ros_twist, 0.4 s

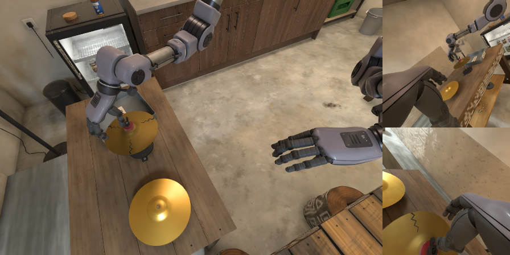R 620 -417 978, 0 0 -100, 97 -25 0, 49, tips 14 15 125, 23 78 126, 5 78 125, -14 79 122, -35 79 109. L 477 113 1043, 17 -35 -92, -40 83 -39, 96, tips 15 12 123, 26 -105 124, 5 -106 125, -16 -106 122, -40 -102 103. Base. Camera 767 18 1448, -48 -35 -81, -51 86 -7

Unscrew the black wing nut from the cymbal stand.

right_twist: {linear: {x: -0.030, y: 0.050, z: -0.002}, angular: {x: 0.00, y: 0.00, z: 0.00}}
right_gripper: {position: 0.048}
right_thumb: {thumb_x: 0.000, thumb_y: 0.000, thumb_z: 0.000}
right_index: {index_x: 0.000, index_y: 0.000, index_z: 0.000}
right_middle: {middle_x: 0.000, middle_y: 0.000, middle_z: 0.000}
right_ring: {ring_x: 0.000, ring_y: 0.000, ring_z: 0.000}
right_little: {little_x: 0.000, little_y: 0.000, little_z: 0.000}
left_twist: {linear: {x: 0.000, y: 0.000, z: 0.000}, angular: {x: 0.00, y: 0.00, z: 0.00}}
left_gripper: {position: 0.096}
left_thumb: {thumb_x: 0.000, thumb_y: 0.000, thumb_z: 0.000}
left_index: {index_x: 0.000, index_y: 0.000, index_z: 0.000}
left_middle: {middle_x: 0.000, middle_y: 0.000, middle_z: 0.000}
left_ring: {ring_x: 0.000, ring_y: 0.000, ring_z: 0.000}
left_little: {little_x: 0.000, little_y: 0.000, little_z: 0.000}
cmd_vel: {linear: {x: 0.000, y: 0.000}, angular: {z: 0.000}}
